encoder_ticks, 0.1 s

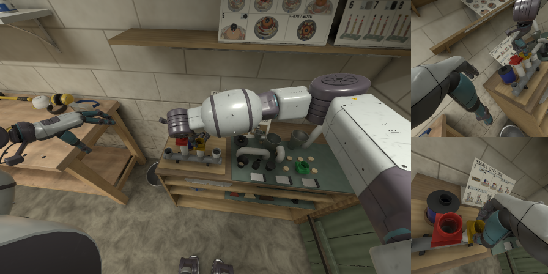R joints 94 15 -104 113 50 -103 129, 556 87 218, 1 -2 -100, 87 -50 2, 38, tips 21 30 153, 31 89 155, 5 87 155. L joints -13 41 46 126 87 -69 -29, 445 482 336, 36 -20 -91, -79 45 -41, 119, tips 21 14 152, 30 -130 154, 6 -130 154. Torso joints 556. Base. Camera 123 9 753, 65 7 -76, 11 -99 0
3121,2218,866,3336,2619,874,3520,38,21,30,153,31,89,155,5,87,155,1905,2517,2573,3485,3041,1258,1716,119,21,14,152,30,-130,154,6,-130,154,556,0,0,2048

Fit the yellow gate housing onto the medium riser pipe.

3119,2218,866,3337,2618,873,3520,25,21,33,152,30,87,154,5,87,154,1902,2515,2571,3484,3040,1257,1715,119,21,14,152,30,-130,154,6,-130,154,557,0,0,2048
